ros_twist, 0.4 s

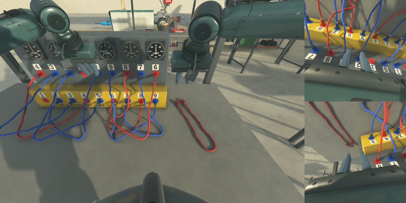R 503 -116 229, 42 0 -91, 1 100 0, 28. L 552 247 240, 42 0 -91, 2 100 0, 28. Base. Head 0 40. Camera 114 0 446, 77 0 -64, 0 -100 0

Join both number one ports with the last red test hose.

right_twist: {linear: {x: 0.000, y: 0.000, z: 0.000}, angular: {x: 0.00, y: 0.00, z: 0.00}}
right_gripper: {position: 0.028}
left_twist: {linear: {x: 0.000, y: 0.000, z: 0.000}, angular: {x: 0.00, y: 0.00, z: 0.00}}
left_gripper: {position: 0.028}
cmd_vel: {linear: {x: 0.000, y: -0.123}, angular: {z: 0.000}}
head: {pan: 0.00, tilt: 0.00}
